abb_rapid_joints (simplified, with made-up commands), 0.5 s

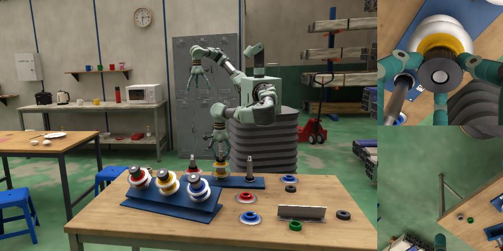R joints -28 133 56 112 -85 111 107, 373 -256 463, 0 0 -100, 0 100 0, 142, tips 0 -82 147, 71 41 147, -71 41 147. L joints 73 72 -83 135 -134 105 -7, 333 322 150, 0 0 -100, 80 -60 0, 44, tips 0 30 145, 26 -15 145, -26 -15 145. Torso joints 441. Base. Camera 595 1781 647, -7 -97 -21, -100 8 -5
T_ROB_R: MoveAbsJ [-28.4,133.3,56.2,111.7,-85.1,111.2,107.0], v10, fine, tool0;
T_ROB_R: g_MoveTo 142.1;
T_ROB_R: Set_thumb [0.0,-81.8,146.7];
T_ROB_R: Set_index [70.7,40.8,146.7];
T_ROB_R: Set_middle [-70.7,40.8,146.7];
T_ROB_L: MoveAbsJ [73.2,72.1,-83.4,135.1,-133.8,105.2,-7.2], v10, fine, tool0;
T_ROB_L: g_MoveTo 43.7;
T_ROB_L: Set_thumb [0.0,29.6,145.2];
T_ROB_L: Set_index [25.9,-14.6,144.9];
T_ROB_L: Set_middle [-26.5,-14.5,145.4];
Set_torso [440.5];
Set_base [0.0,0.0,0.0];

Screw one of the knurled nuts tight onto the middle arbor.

T_ROB_R: MoveAbsJ [-28.3,133.3,56.2,111.7,-85.0,111.3,106.9], v10, fine, tool0;
T_ROB_L: MoveAbsJ [81.8,72.4,-93.2,135.4,-131.1,101.1,-76.4], v80, fine, tool0;
T_ROB_L: g_MoveTo 29.2;
T_ROB_L: Set_thumb [0.0,6.2,134.7];
T_ROB_L: Set_index [-2.8,2.0,129.3];
T_ROB_L: Set_middle [4.3,2.0,127.9];
Set_base [-0.1,0.1,0.0];
